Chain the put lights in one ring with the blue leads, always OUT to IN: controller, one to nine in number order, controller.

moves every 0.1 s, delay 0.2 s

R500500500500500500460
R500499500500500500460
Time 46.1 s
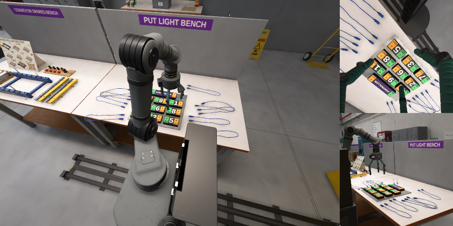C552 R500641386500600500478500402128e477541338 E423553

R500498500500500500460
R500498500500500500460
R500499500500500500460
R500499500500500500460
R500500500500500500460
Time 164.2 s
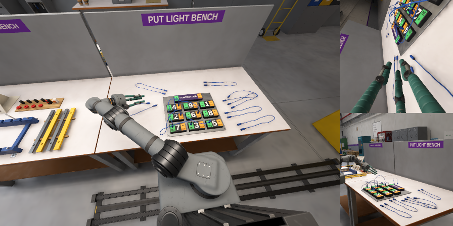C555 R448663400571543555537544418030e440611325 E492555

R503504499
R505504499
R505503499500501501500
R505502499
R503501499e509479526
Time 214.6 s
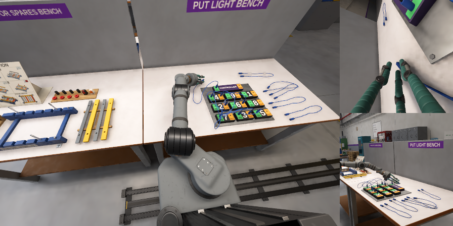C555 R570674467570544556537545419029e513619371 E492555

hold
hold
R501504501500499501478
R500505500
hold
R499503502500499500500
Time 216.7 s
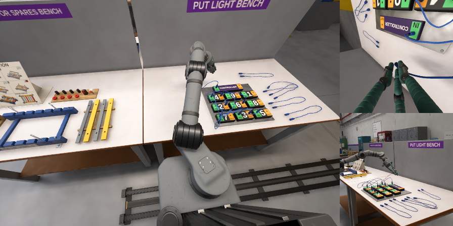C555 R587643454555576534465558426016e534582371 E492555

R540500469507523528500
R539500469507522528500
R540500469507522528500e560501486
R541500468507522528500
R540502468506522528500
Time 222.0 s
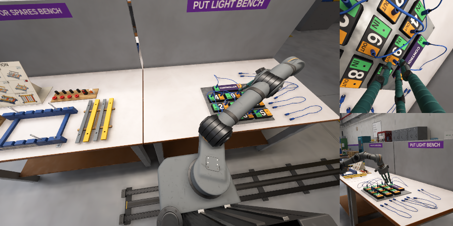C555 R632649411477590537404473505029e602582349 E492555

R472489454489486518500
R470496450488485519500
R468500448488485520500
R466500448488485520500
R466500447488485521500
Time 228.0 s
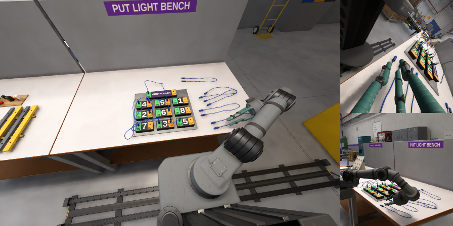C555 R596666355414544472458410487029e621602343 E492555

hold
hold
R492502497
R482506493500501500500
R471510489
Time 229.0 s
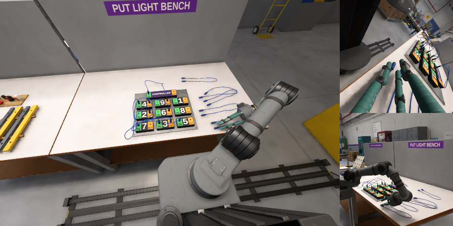C555 R580672350414543474459410488029e617594345 E492555

hold
R500501500
hold
R500500500
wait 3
R500501500
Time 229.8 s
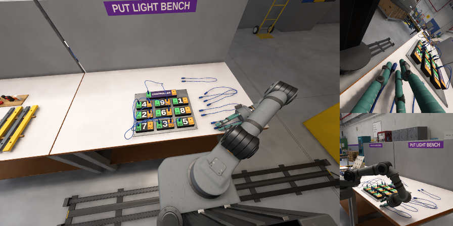C555 R579674349414543474458410487029e616594346 E492555

hold
R500502500
R500502500
R500502500
R500502500
R500500500
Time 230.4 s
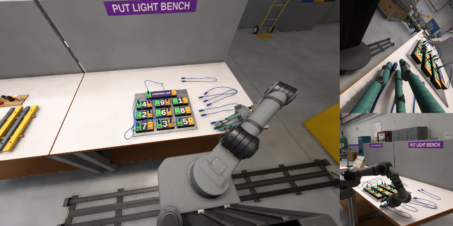C555 R579674349414543474459410487029e617595346 E492555

hold
hold
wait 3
R499502500500501499478
R498503501
hold
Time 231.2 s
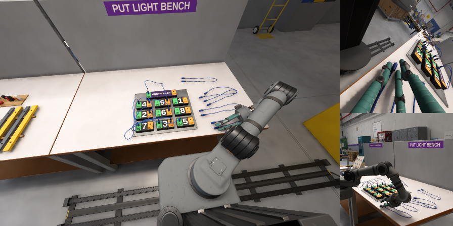C555 R579674349414544474458410487029e617594346 E492555

R499502499
hold
hold
hold
hold
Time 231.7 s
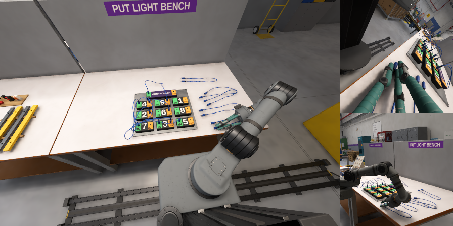C555 R579675349414544475458410488017e616594346 E492555

hold
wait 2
R500497500
R499491500500500499500
R496479500498503495500
R494467501495506491500
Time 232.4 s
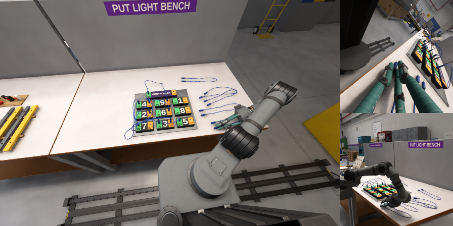C555 R579674349414544475457410488017e616592346 E492555

R490455502492510485500
R486449503490514481500
R482450504489517478500
R480457504488517477500
R476471506488517477500
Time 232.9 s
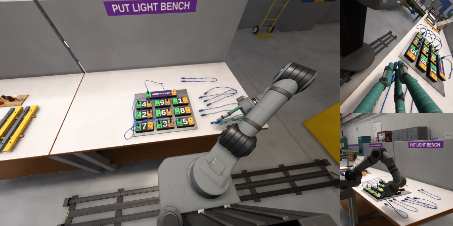C555 R574653351425564484435425508017e597557335 E492555

R473484507488518476500
R471493508487519475500
R470498509487519475500
R470500509488519475500
R470500509488519475500
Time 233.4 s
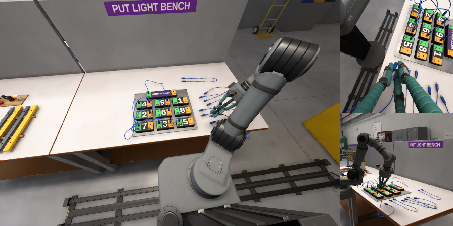C555 R560642354456589488418466547017e561541324 E492555

R470499509488519474500
R471500509488519474500
R471504509489519475500
R473508509489518477500
R477516508491515480500
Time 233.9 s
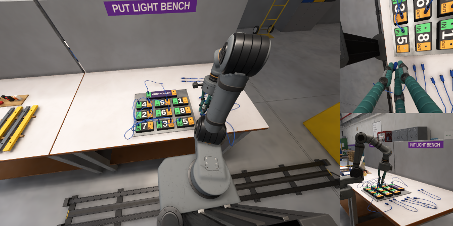C555 R544642359496597475436517575016e536541329 E492555

R483523506493512484500
R489522503496508489500
R494516502499505494500
R498508500
hold
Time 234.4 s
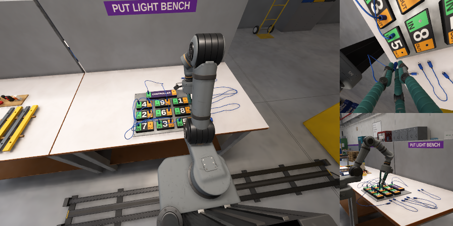C555 R534651362517590460463544582017e523548346 E492555

hold
hold
hold
hold
hold
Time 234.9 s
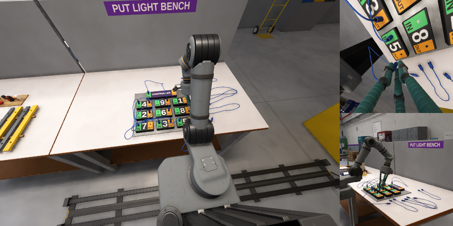C555 R533652362517590460465543583017e523548346 E492555

R500501501
R498505502
R497511504
R497517504
R497518504
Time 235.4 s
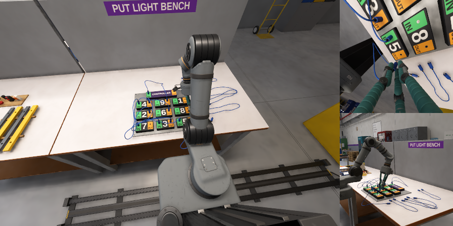C555 R533654363517590460465543583017e523550348 E492555

R498514502500500500500
R500508501
hold
hold
hold
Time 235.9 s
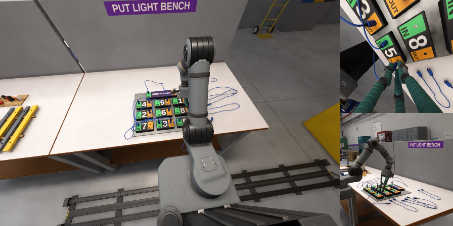C555 R532661364517590460465544583017e522553353 E492555

hold
hold
hold
hold
R500504500
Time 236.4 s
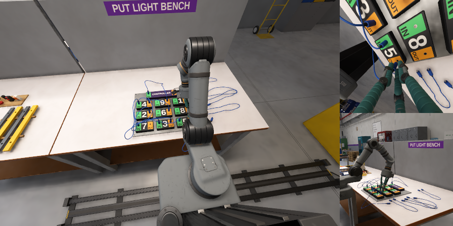C555 R532661364517590460465544583017e522552352 E492555

R500509500
R500510500
R500510501
R500510501
R501510501
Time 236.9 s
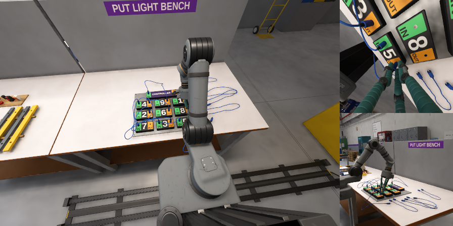C555 R532664364518590459465544582017e522554355 E492555

hold
hold
hold
hold
hold
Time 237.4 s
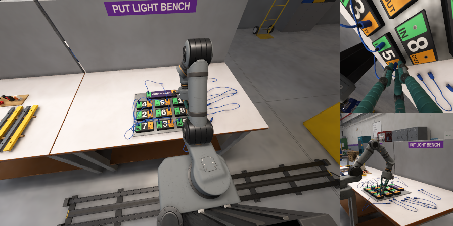C555 R532665365518589459465545582017e521555356 E492555

hold
hold
hold
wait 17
R500504500501500501512
R500501500
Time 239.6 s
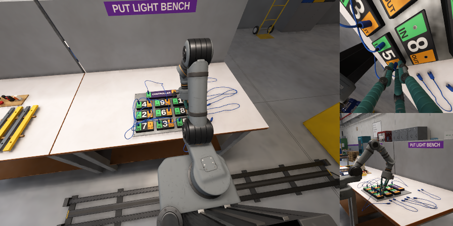C555 R532665365518589459465545582017e521555356 E492555

hold
R500497500
R499495502
R499491504
R500481505501500500500
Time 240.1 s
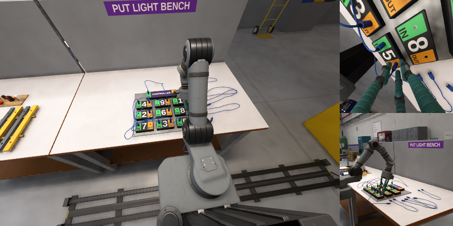C555 R532664364517590459465544583029e522554355 E492555

R501471506502501499500
R507462504505504498500
R514460501509507498500
R522467498514511497500
R529478497518515497500
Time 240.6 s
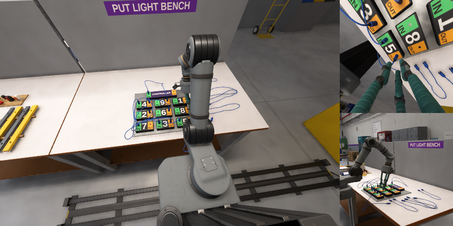C555 R535648367517593467470537588029e525546342 E492555

R533490497521519497500
R535497496523521498500
R535500496525521500500
R533502496524520501500
R525504498517515502500
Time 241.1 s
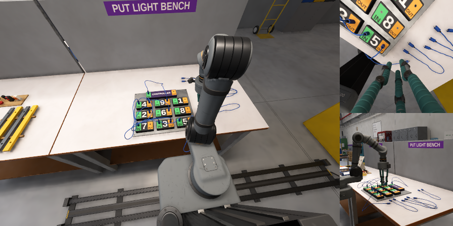C555 R552642365514599502505498600029e531538314 E492555

R517507500510509502500
R513508500507506501500e499500497
R512508500507506501500e491500503
R512509499507506502500e486500510
R514515499507505502500e492500519
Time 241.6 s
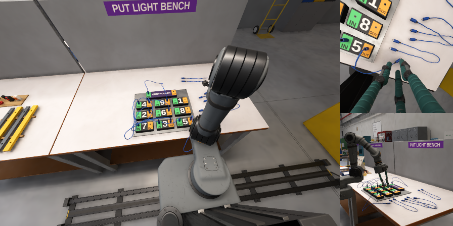C555 R562645364512597522525476594029e530538307 E492555

R517521500507505501500e504501523
R518523499506506501500e514503522
R515519498505505501500e515505515
R510513498504503500500
R504507499
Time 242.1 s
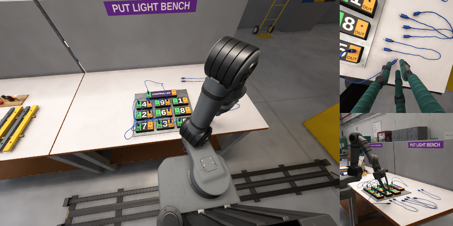C555 R571655363511594532535466587029e533539317 E492555

hold
hold
hold
hold
R493495502499496501500
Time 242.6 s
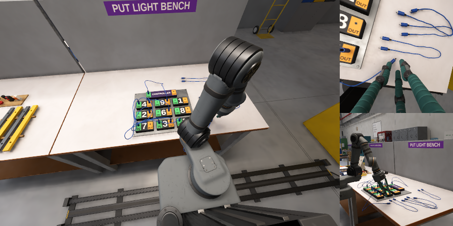C555 R572657363512594533536465587029e535540318 E492555

R485488504497491501500
R472478505495484502500e475498490
R461471506492477502500e469499489
R453471502490472502500e474499490
R451477499489468502500
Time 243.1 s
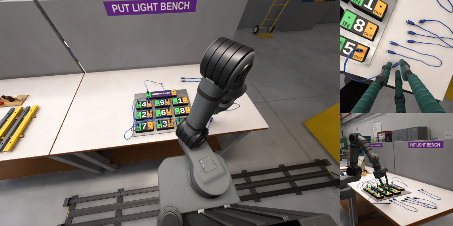C555 R561648366503596528515472595029e526539314 E492555

R450486495488465501500
R448494491487464501500
R449499487486463501500
R453500485487462500500
R459500482487463499500
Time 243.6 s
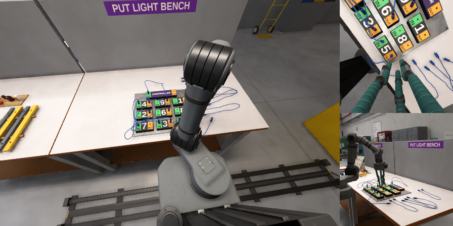C555 R534641362492600502454494589029e518539313 E492555

R465500479487463498500
R470500478487463497500
R473499478487464495500
R478499479488464494500
R482499481489465493500
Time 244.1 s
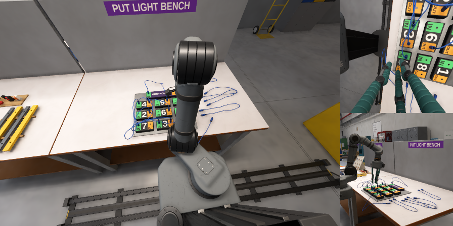C555 R515641351507597476408516537029e509540317 E492555

R486499483490465492500
R488499485490465491500
R488499488491466491500
R488499491492466490500
R489499495493466489500
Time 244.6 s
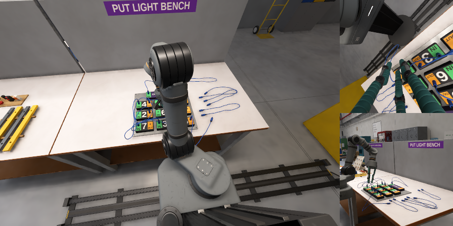C555 R507640342540588474410532469029e496542316 E492555

R489499497494467488500
R488499498496467488500
R486499500497467488500
R482499501498468488500
R478500502499469488500
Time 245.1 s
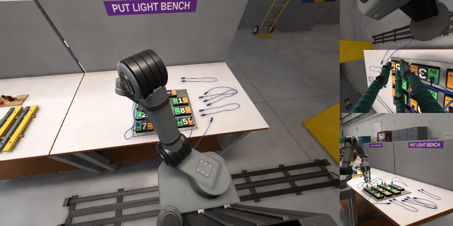C555 R500640341568574501456542421029e480544310 E492555

R476500502500469488500
R475500502501469488500
R473499500502470489500
R471498498503471489500
R470498497504473490500
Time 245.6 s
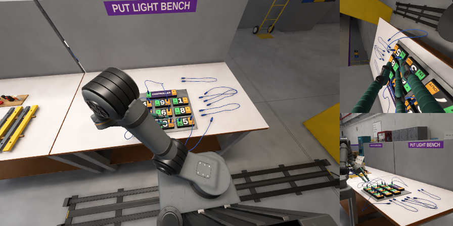C555 R487640341570557544517546413029e464548296 E492555

R472498496504477492500
R479498497502483494500
R487499498501489496500
R494500500501495498500
hold
